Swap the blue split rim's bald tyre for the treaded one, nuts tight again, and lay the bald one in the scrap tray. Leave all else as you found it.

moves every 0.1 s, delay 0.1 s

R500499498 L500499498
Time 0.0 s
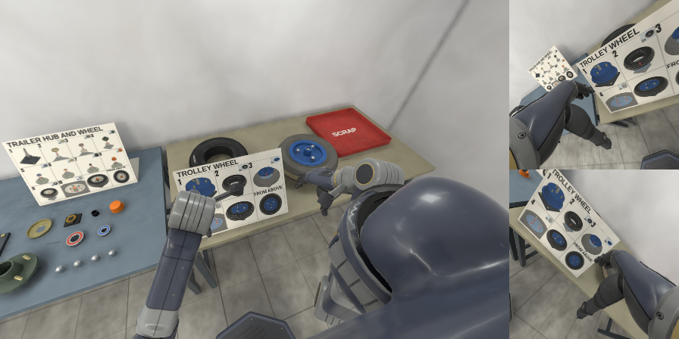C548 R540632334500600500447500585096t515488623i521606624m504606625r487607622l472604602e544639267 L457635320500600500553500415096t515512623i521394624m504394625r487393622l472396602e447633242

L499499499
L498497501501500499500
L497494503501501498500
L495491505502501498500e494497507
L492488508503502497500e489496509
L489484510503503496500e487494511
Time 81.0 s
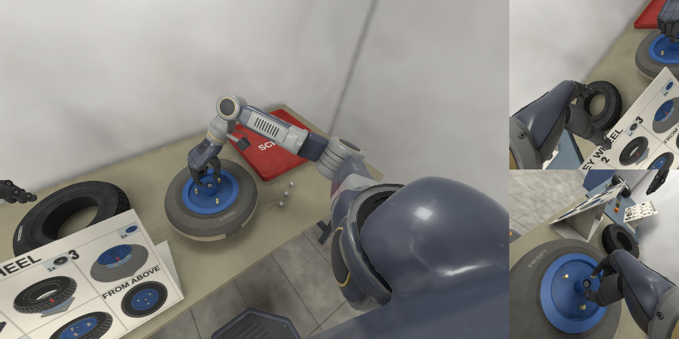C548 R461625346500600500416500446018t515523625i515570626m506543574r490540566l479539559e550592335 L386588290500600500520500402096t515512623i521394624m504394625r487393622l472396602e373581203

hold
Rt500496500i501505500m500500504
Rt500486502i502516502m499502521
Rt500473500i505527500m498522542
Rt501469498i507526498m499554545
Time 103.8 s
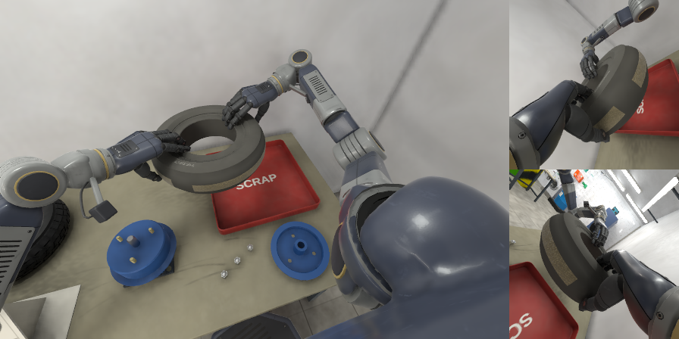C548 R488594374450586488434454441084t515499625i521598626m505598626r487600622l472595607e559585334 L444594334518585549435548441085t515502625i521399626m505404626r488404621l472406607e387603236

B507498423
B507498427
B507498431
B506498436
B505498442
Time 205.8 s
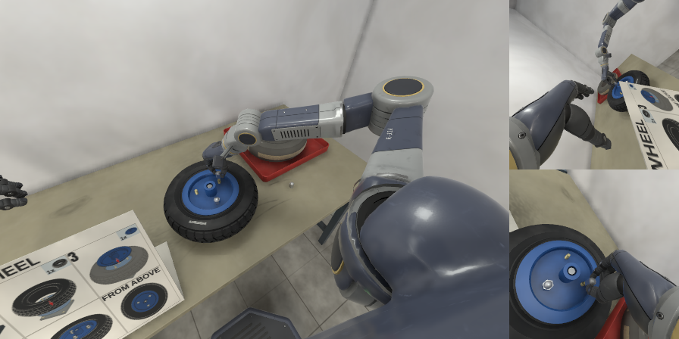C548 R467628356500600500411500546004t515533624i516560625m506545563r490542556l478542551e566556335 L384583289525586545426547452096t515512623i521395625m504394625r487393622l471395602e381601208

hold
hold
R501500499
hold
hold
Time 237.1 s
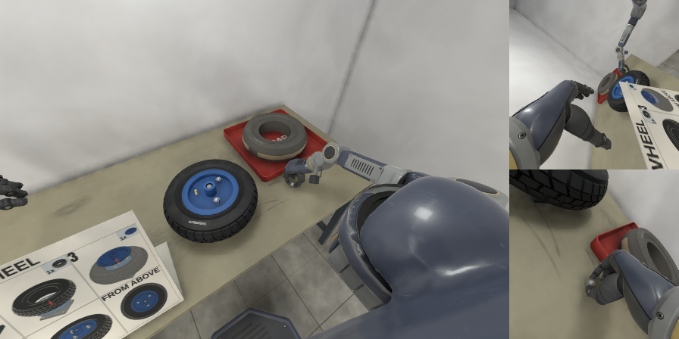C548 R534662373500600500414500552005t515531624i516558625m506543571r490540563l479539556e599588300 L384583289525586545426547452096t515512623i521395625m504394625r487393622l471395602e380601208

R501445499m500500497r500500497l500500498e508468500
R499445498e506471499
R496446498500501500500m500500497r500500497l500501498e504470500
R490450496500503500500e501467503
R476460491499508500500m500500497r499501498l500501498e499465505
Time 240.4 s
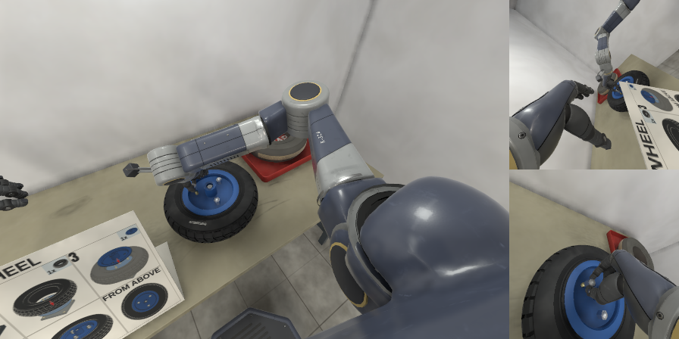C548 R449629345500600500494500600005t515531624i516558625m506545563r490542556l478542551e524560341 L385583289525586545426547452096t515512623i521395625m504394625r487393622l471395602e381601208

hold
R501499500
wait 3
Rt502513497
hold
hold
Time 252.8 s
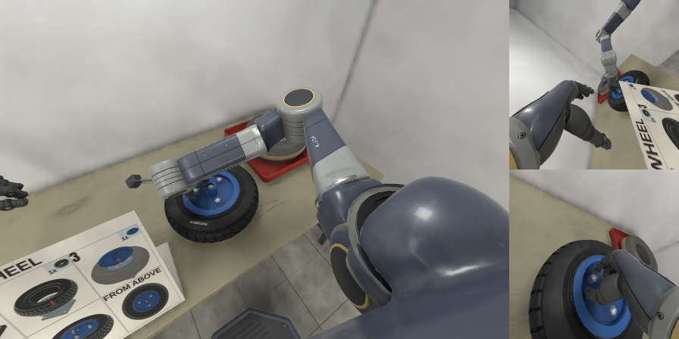C548 R451635342500600501495499600016t516527624i516573626m507543574r490541566l478539560e524563341 L385583289525586545426547452096t515512623i521395625m504394625r487393622l471395602e381601208

R487499518e492501499
R475500503i500500499e476503496
R480500485
R494499476t507506500i500501500
R515500481
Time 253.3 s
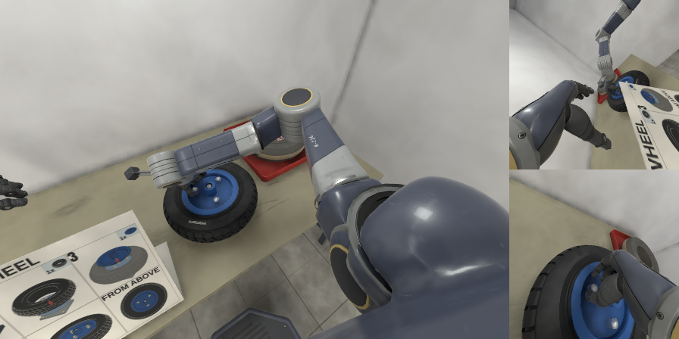C548 R445635346500600500495500600017t513524625i515567625m507543574r490541566l478539560e520563340 L384583289525586545426547452096t515512623i521395625m504394625r487393622l471395602e380601208

R527500495t503499500
R523500513e520497503
R508500523t499499500i500494499e512496502
R487499517e492500499
R475500503i500499500e476503496
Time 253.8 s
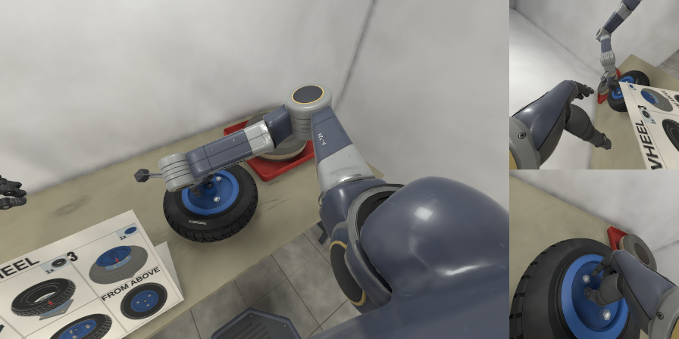C548 R452635347500600500495500600015t516526624i515569625m507543574r490541566l478539560e526563341 L384583289525586545426547452096t515512623i521395625m504394625r487393622l471395602e380601208

R480500485e478504496
R494499476t507505500e489501498
R515500481t502502500e505500501
R527500495e521497504
R523500513
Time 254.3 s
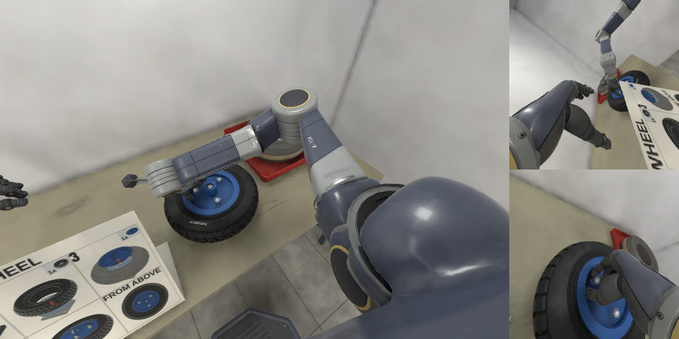C548 R448635342500600500495500600015t515527624i516570626m507543574r490541566l478539560e521564340 L385584289525586545426547452096t515512623i521395625m504394625r487393622l471395602e381601208

R507500522i500494499
R487499518i500498500
R475500503
R480500485
R495500476t506506500e487499497 Le499500501
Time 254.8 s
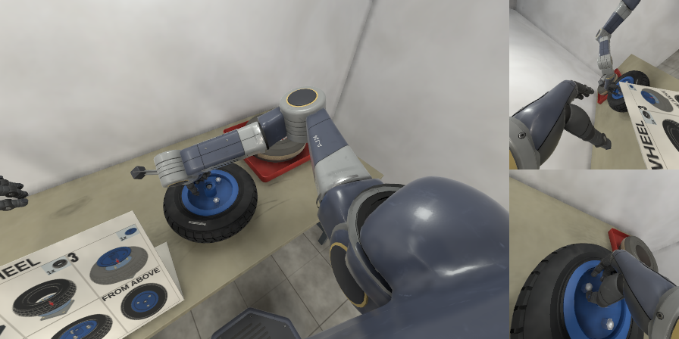C548 R447635348500600499495501600020t510521625i515568626m507543574r490541566l478539560e522564340 L384583289525586545426547452096t515512623i521395625m504394625r487393622l471395602e380601208

R515500482
R527499495t503499500
R523500513t501499500i499498499
R507500522i500494499
R487499517t499499500i500499499e492500499
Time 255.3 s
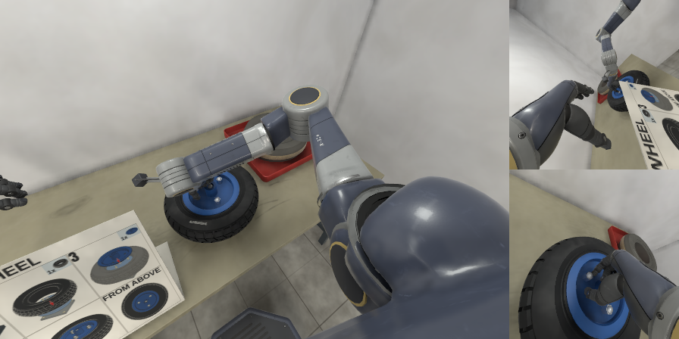C548 R453635344500600500495500600014t516527624i515569626m507543574r490541566l478539560e526563341 L385583289525586545426547452096t515512623i521395625m504394625r487393622l471395602e381601208

R475500503e476501496
R480499486e478501496
R494499476t506506499e489501498
R515500481t502503500i500500501e505500501
R528500492e521499504
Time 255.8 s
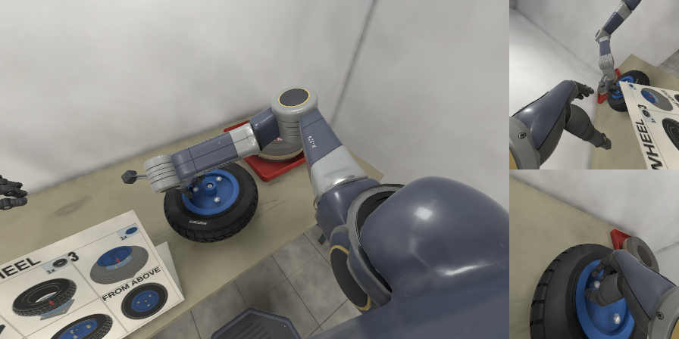C548 R446635345501600500495500600015t514525624i515567625m507543574r490541566l478539560e519563340 L384583289525586545426547452096t515512623i521395625m504394625r487393622l471395602e381600208

R524500499t501498501e517498503
Rt500499500
Ri500497499
Ri500499500
hold
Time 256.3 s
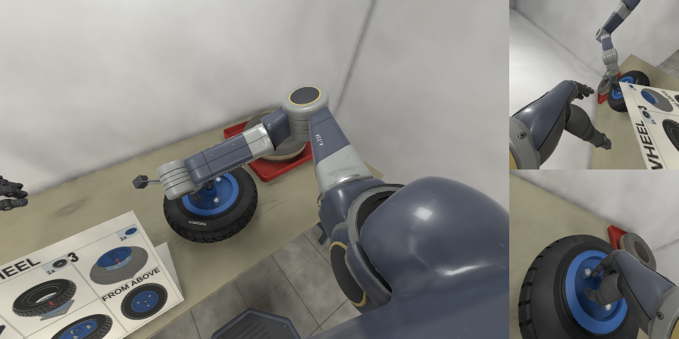C548 R453635341500600500495500600015t515526625i515568626m507543574r490541566l478539560e524563341 L384583289525586545426547452096t515512623i521395625m504394625r487393622l471395602e380601208

Ri500501500
hold
hold
R501500514
R498500525
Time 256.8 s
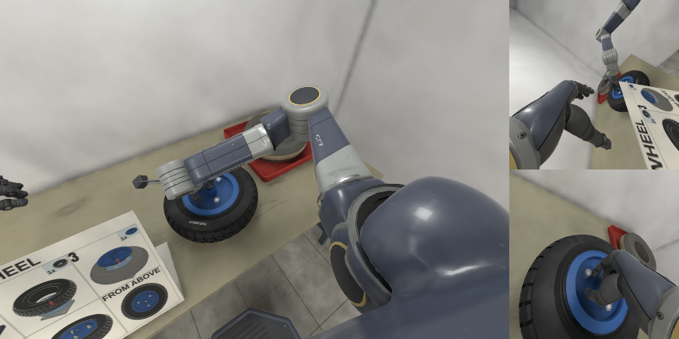C548 R453635341500600500495500600015t515526624i515568625m507543574r490541566l478539560e525563341 L384583289525586545426547452096t515512623i521395625m504394625r487393622l471395602e380601208

R486500518
R476500503
R481499485e479500496
R495498476t506506500
R514499481t502503500
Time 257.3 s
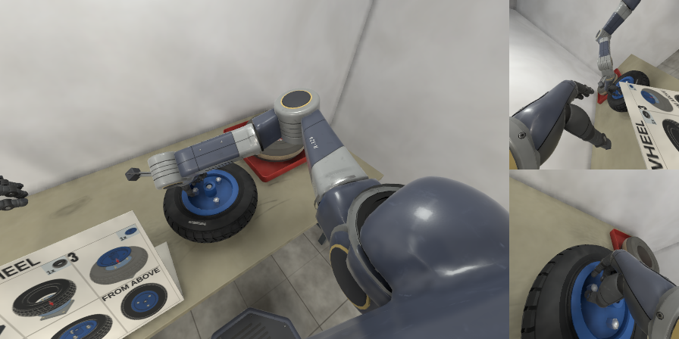C548 R445636346500600500495500600017t514524625i515567625m507543574r490541566l478539560e520564340 L384583289525586545426547452096t515512623i521395625m504394625r487393622l471395602e380601208

R527500495
R523500513t501499500
R508500522t500499500i499494499e512497502
R487499517e492499499
R475500503i500499500e476502496
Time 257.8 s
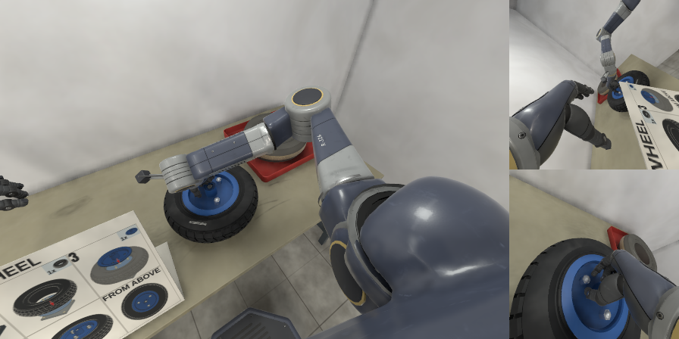C548 R452636347500600500495500600015t516526624i515569626m507543574r490541566l478539560e526563341 L385583289525586545426547452096t515512623i521395625m504394625r487393622l471395602e380601208

R480500486
R495498477t504506499
R515499481t501502500
R527500493
R522500505e518495503
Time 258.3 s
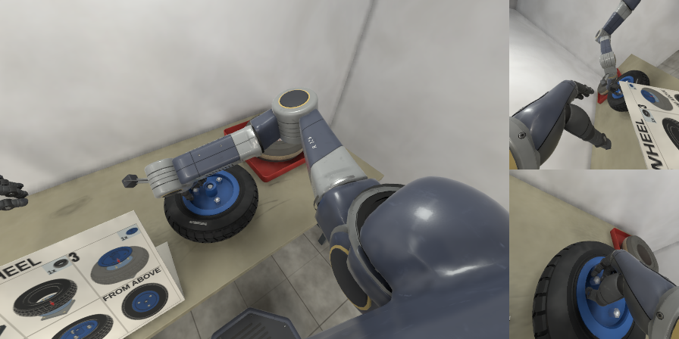C548 R448635342500600500495500600015t515527624i515570626m507543574r490541566l478539560e521564340 L385583289525586545426547452096t515512623i521395625m504394625r487393622l471395602e381601208

R508500510i500494499
R495499508i500498500
R488500502500498500500
R490500500500486500500
R497499500500474500500i499500500e519494502
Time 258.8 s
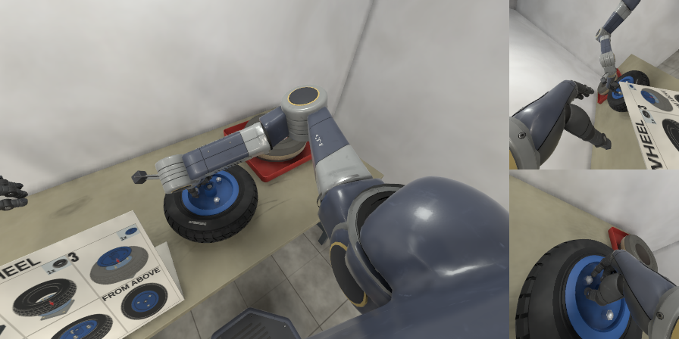C548 R450636345500600500494500600014t515526625i515567626m507543574r490541566l478539560e524563341 L384583289525586545426547452096t515512623i521395625m504394625r487393622l471395602e381601208

R503499500500469501500
R504499500500470501500
R502499499500481501500e517496500
hold
hold
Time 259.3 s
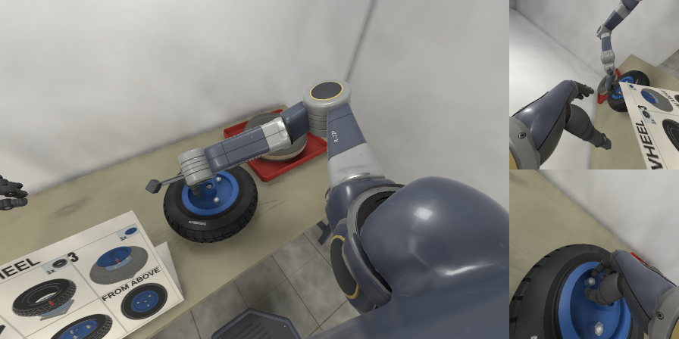C548 R449635345500600500451500587014t515526625i515567626m507543574r490541566l478539560e535560341 L384583289525586545426547452096t515512623i521395625m504394625r487393622l471395602e380601208

hold
hold
hold
hold
hold
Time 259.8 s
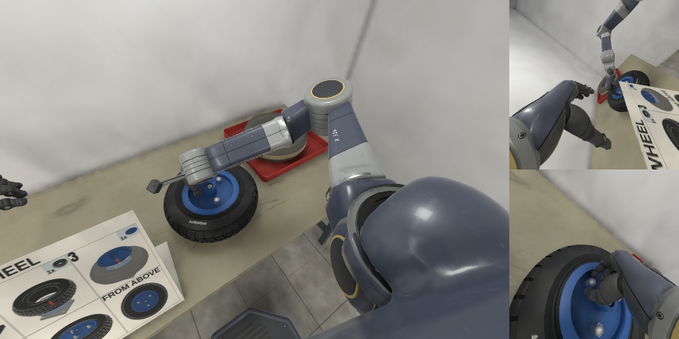C548 R449635345500600500449500586014t515526625i515567626m507543574r490541566l478539560e536560341 L384583289525586545426547452096t515512623i521395625m504394625r487393622l471395602e380601208

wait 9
Rt500506500i501494500
hold
Ri501493500
Rt500504499i501495499
Rt501518494i503481493m500500498r500500498l501501498
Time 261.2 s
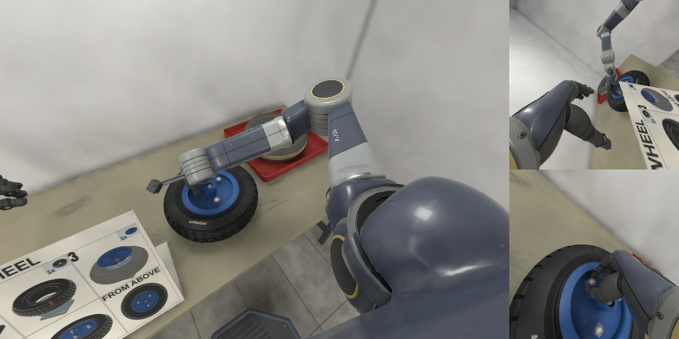C548 R449635345500600500449500586007t516531625i516562626m507543574r490541566l478539560e536560341 L384583289525586545426547452096t515512623i521395625m504394625r487393622l471395602e380601208

Rt503531487i506469485m500500497r500500497
R501499500500504500500t503532485i506468483m500500497l501501497
R501499500500514500500i506469484m500500497r500500497l501500497
R501499499500522500500t504530487i506471486m500500497r500500497
R501499499501525500500t504527488i505473487m500500497l500500498e476504499
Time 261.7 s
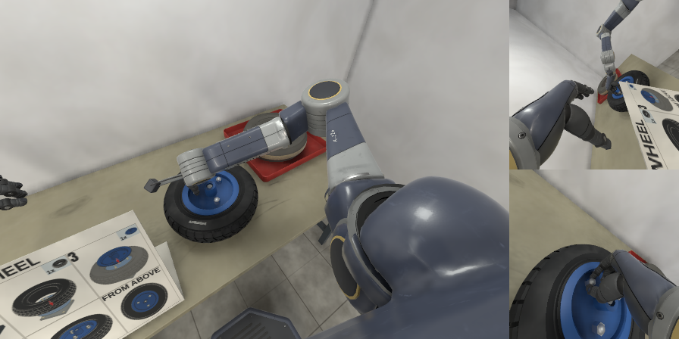C548 R449635345500600500457500590002t515534624i516559625m507544571r490541563l479540556e533561341 L384583289525586545426547452096t515512623i521395625m504394625r487393622l471395602e380601208

R502499500500525500500t505524490i504476489m500500497r500500497l500500498
R502499500500525500500t507520493i503481492m500500497l500500498
R502499500500520499500t508516495i502484494m500500497r500500497l500501498
R502499499500510499500t508515495i501486495m500500497r500501497l500501498
R503499499t508514496i501487496m500500497
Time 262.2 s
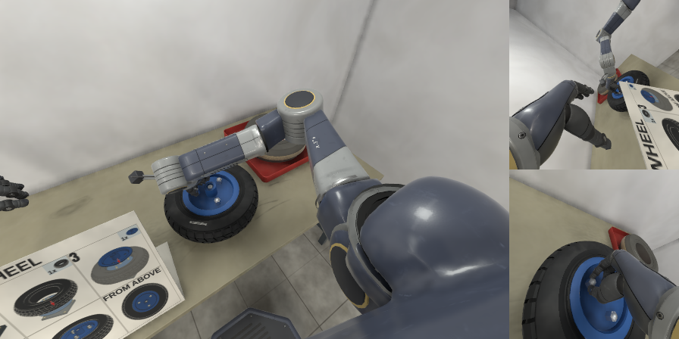C548 R449636345500600500500500600003t511534624i517559625m507544566r491540559l479540553e522565340 L385584289525586545426547452096t515512623i521395625m504394625r487393622l471395602e381601208

Rt509513496i501488496m500501498l500501499
Rt509514495i501486495r499501499l500501499
Rt509514496i502487496m500501499
Ri501487496r499501499
Rt504507498i500493498
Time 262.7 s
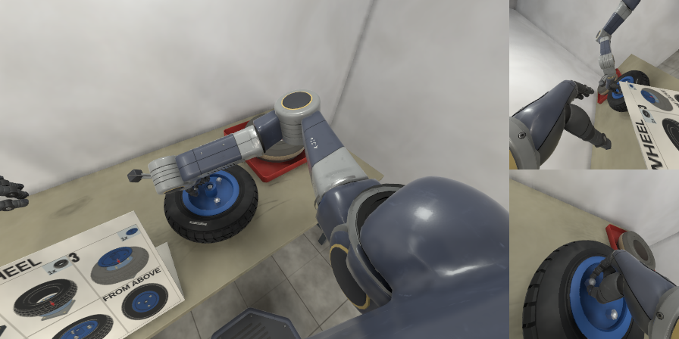C548 R449636345500600500502500600004t513533624i516560625m507545563r490542557l478541551e521565340 L385583289525586545426547452096t515512623i521395625m504394625r487393622l471395602e381601208

Rt499500500i499500500r501500500
Rt499499500i500501500m500500501
Rt500497500i500503500
Rt500496500i500503500
Rt501492500i500507499m500500502r500499502l500499502
Rt502494500i500507499m500497504r500497503l500499503
Rm500499504r499499506l501497504
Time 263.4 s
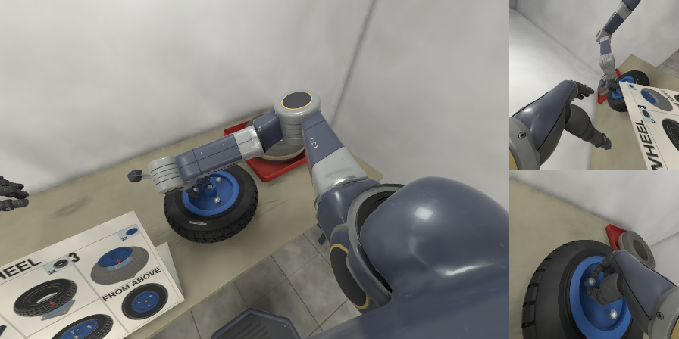C548 R449636345500600500502500600012t512528624i516565626m507545564r491542557l478541551e521565340 L385583289525586545426547452096t515512623i521395625m504394625r487393622l471395602e381601208

Rt502498500i499502500m499500506l501499505
Rm499500506r500500504l500500503
Rm500500506r500500502l500500503
Rm500500502r500500502
Rm500501502r500500502l500500502
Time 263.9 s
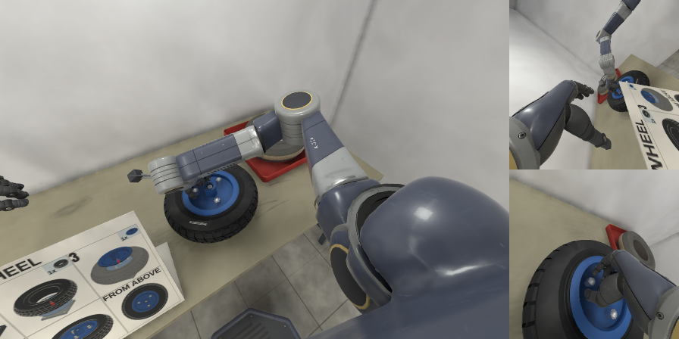C548 R449636345500600500502500600018t515524624i515571625m506543572r490540563l479540557e521565340 L385583289525586545426547452096t515512623i521395625m504394625r487393622l471395602e381601208

Rr500500502l500500502
hold
Rm500500501
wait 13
R502479500t500491500i500509500e503487500
R505460501500499500500t500490500i500510500e507474500
R514456505500497500500
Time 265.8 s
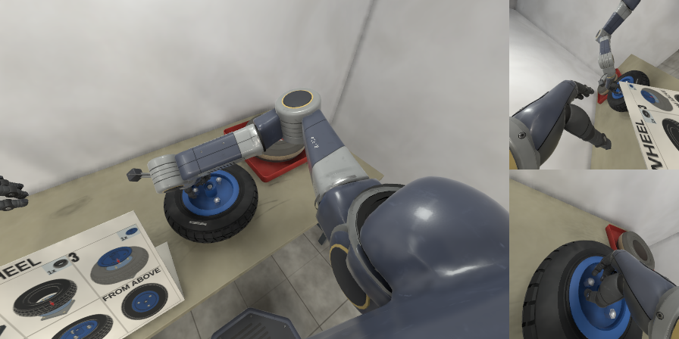C548 R449632345500600500502500600020t515522624i515572625m506544574r490540566l478539560e522562340 L384583289525586545426547452096t515512623i521395625m504394625r487393622l471395602e381601208

R525463509500494500500
R536475513500491500500
R543484517500489500500e559488497
R545489518500488500500e561491492
R545491517500489500500
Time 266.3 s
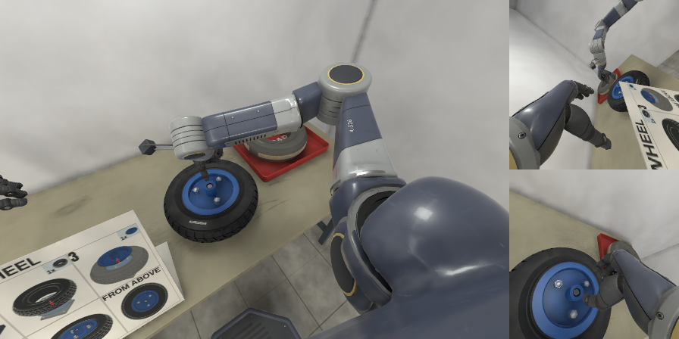C548 R461616350500600500491500600033t515514624i515580625m506544574r490540566l478539560e543551340 L385583289525586545426547452096t515512623i521395625m504394625r487393622l471395602e381601208

R545492516500489500500e562510483
R544492517499488500500e560514478
R544492518500488500500e555509473
R545491517500489500500e550505469
R545491517500489500500e544505467
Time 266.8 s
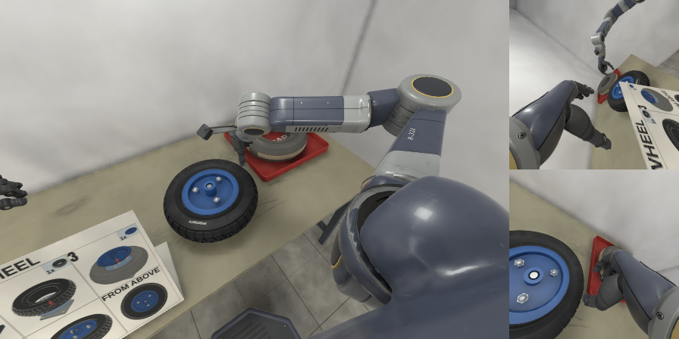C548 R487610361500600500467500594033t515514624i515580625m506544574r490540566l478539560e575554329 L384583289525586545426547452096t515512623i521395625m504394625r487393622l471395602e380601208

R542492516500489500500e537506468
R526495509500493500500e521502480
R509498502e506501494
hold
hold
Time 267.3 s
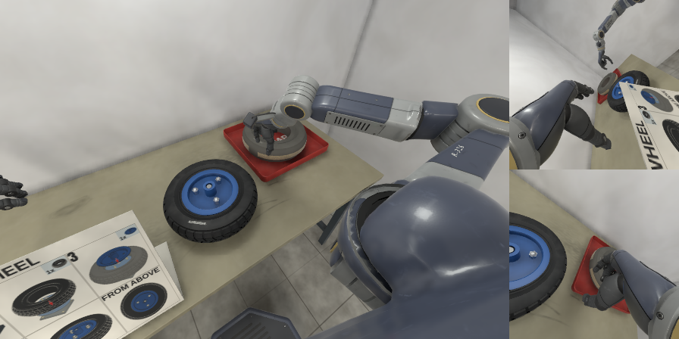C548 R503607367500600500454500589033t515514624i515580625m506544574r490540566l478539560e590556317 L384583289525586545426547452096t515512623i521395625m504394625r487393622l471395602e380601208

R500500499
hold
hold
R500500498
hold
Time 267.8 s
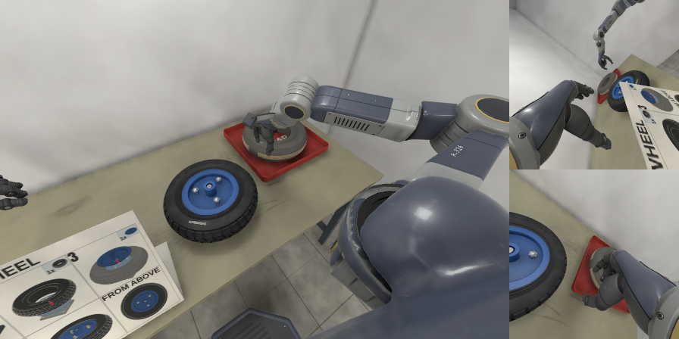C548 R503607367500600500454500589033t515514624i515580625m506544574r490540566l478539560e591556317 L384583289525586545426547452096t515512623i521395625m504394625r487393622l471395602e380601208

hold
hold
hold
hold
hold
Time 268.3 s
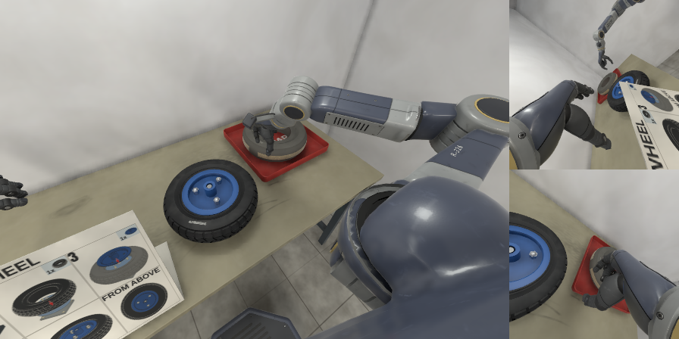C548 R503608367500600500454500589033t515514624i515580625m506544574r490540566l478539560e590556317 L384583289525586545426547452096t515512623i521395625m504394625r487393622l471395602e380601208

hold
hold
hold
hold
